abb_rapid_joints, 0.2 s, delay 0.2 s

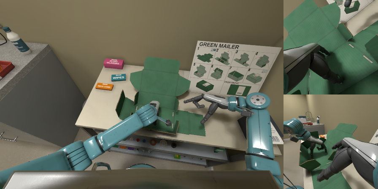R joints 8 19 19 95 79 -94 -25, 380 -247 121, -27 64 -72, 84 52 14, 72, tips 16 -12 123, 15 106 124, 6 44 74. L joints 25 0 -58 86 -6 -67 55, 414 -80 15, -3 -15 -99, -98 17 1, 61, tips 15 5 124, 15 -99 125, 6 -44 74. Torso joints 377. Base. Head 0 54. Camera 118 0 623, 58 0 -81, 0 -100 0
T_ROB_R: MoveAbsJ [7.5,19.1,18.8,94.8,78.6,-94.3,-25.5], vmax, fine, tool0;
T_ROB_R: g_MoveTo 71.9;
T_ROB_R: Set_thumb [15.5,-12.2,122.9];
T_ROB_R: Set_index [15.4,105.6,123.7];
T_ROB_R: Set_middle [6.2,43.7,74.3];
T_ROB_L: MoveAbsJ [25.1,0.0,-58.4,86.1,-6.0,-67.4,55.1], vmax, fine, tool0;
T_ROB_L: g_MoveTo 61.5;
T_ROB_L: Set_thumb [15.3,5.0,124.3];
T_ROB_L: Set_index [15.2,-99.3,124.7];
T_ROB_L: Set_middle [6.1,-43.6,74.0];
Set_torso [377.1];
Set_base [0.0,0.0,0.0];
Set_head [-0.1,54.5];

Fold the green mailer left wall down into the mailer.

T_ROB_R: MoveAbsJ [3.1,12.0,22.0,97.1,79.3,-87.0,-15.7], vmax, fine, tool0;
T_ROB_R: g_MoveTo 71.4;
T_ROB_R: Set_thumb [15.5,-12.4,122.8];
T_ROB_R: Set_index [15.4,105.0,124.0];
T_ROB_R: Set_middle [6.2,43.7,74.4];
T_ROB_L: MoveAbsJ [24.1,0.6,-59.1,85.1,-7.8,-65.6,56.2], vmax, fine, tool0;
T_ROB_L: g_MoveTo 46.0;
T_ROB_L: Set_thumb [13.3,1.7,125.0];
T_ROB_L: Set_index [14.2,-96.3,125.7];
T_ROB_L: Set_middle [6.1,-43.6,74.2];
Set_base [-0.1,0.0,0.0];
